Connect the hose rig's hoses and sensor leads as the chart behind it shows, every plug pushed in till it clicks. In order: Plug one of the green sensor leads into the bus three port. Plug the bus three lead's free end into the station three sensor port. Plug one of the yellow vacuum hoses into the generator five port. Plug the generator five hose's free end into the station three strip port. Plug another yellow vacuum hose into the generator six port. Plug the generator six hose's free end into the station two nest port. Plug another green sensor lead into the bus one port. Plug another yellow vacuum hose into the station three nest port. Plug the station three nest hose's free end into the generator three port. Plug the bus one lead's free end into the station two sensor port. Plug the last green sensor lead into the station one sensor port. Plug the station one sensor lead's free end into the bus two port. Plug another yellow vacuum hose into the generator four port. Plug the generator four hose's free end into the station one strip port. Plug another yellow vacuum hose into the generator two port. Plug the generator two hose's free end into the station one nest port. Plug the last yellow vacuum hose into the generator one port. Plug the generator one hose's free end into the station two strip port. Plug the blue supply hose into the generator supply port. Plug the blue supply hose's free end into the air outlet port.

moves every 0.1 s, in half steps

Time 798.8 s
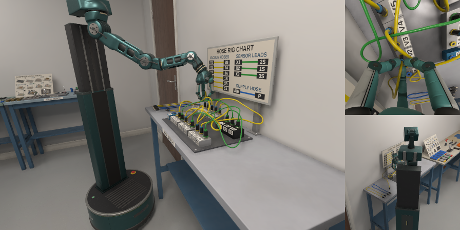C518 R543558499502600501414501551009t500486652i511506651m489506651e462502522

R481462488502500496500i506503501
R479448485505500492500
R474438485509500487500
R472428485511500484500i500500501
R471422483511500484500i499499500
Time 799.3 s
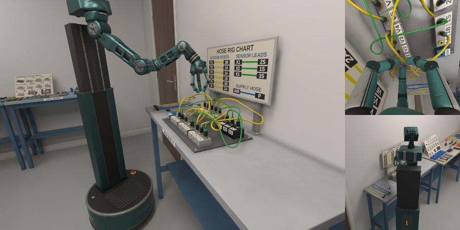C518 R536541495513599507414507551019t500483653i516509653m485509653e456509519

R473426484509500485500
R483454492506500491500
R494484499
hold
hold
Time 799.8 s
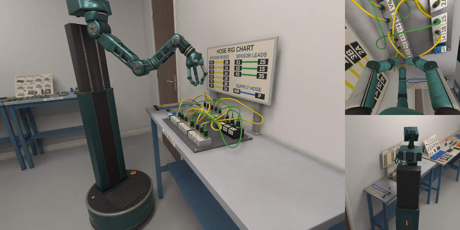C518 R534533494518598510415510551018t500483653i515509652m485509653e454510517

R502500499
hold
hold
hold
hold
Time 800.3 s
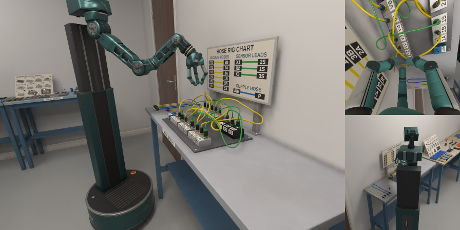C518 R534533494518598510415510551018t500483653i515509652m485509653e454510516

hold
hold
hold
hold
hold
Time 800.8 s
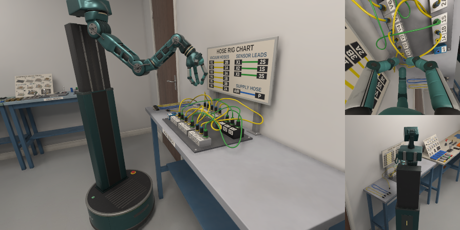C518 R534533494518598510415510551018t500483653i515509652m485509653e454510516

R484500524499504506500
R470500550499512513500
R460500568499518517500
R456502572497520521500
R456506572496522524500
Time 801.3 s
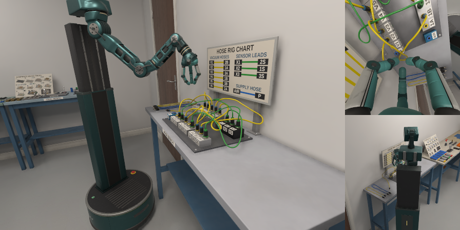C518 R524533508506600507422501562018t500483653i515509652m485509653e453513525

R457512571497524525500
R460518568496526528500
R460524565496526528500
R462532564496524524500
R459540563494522518500
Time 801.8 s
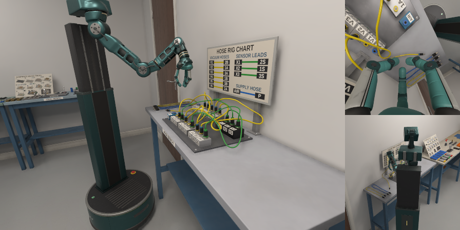C518 R513540526485599504440488579018t500483653i515509652m485509653e454514537

R456552565492518510500
R455564568489516502500
R457572567494514501500
R460576560500514504500
R468576551506514510500
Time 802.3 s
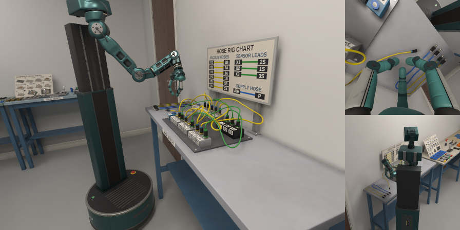C518 R502558543482598502452489587018t500483653i515509652m485509653e444522546

R474572542508516516500
R486560527507518522500
R494548513505520527500
R500530504504518528500
R501518502500516526500
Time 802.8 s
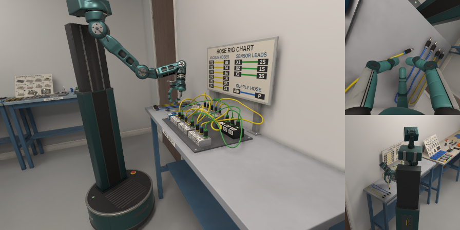C518 R499571548461591511471476593018t500483653i515509652m485509653e449518548

R502510499498514523500
R502508499497512518500
R500504500499506510500
hold
R499500498500500500500
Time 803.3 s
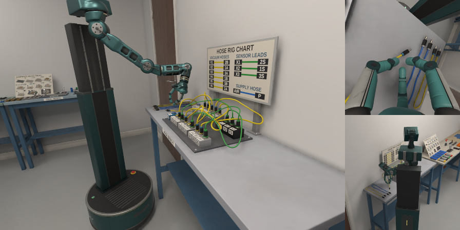C518 R498572548452587513480475595018t500483653i515509652m485509653e458509548

hold
hold
R490516504
R481532507
R473542510
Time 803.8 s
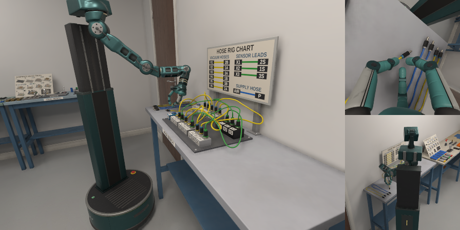C518 R496577549452587513480475595018t500483653i515509652m485509653e456511548

R476544510500502500500
R481542507
R489536505
R494530501
R498522501
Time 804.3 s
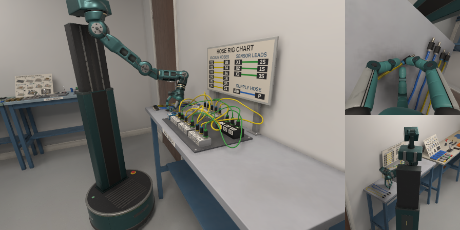C518 R492585550452587513481475595015t500485651i515509652m487508652e454512549

Rt500502501m503498501
R498520501i500500501
Rt500502502
Rt500502502i500500501m502499501
Rt500501500i495497498m504498498
